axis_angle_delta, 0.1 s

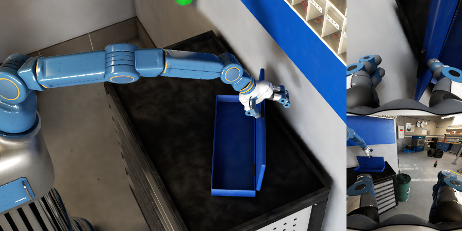R 377 -83 1362, 49 87 -9, 87 -50 -4, 115, tips 0 -72 116, 15 70 117, -15 70 117. L 327 859 1182, 25 53 -81, -35 -73 -59, 81, tips 0 53 116, 15 -51 117, -15 -51 117. Camera 1318 211 2557, -61 20 -76, 40 91 -8

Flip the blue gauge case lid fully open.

right position: 0.0 0.0 0.0
left position: -0.2 -0.3 0.2; rotation: 0.29 -0.96 0.01 0.5; gripper: 8.9; thumb: 0.0 0.6 0.1; index: 0.0 -0.6 0.0; middle: 0.0 -0.6 0.0
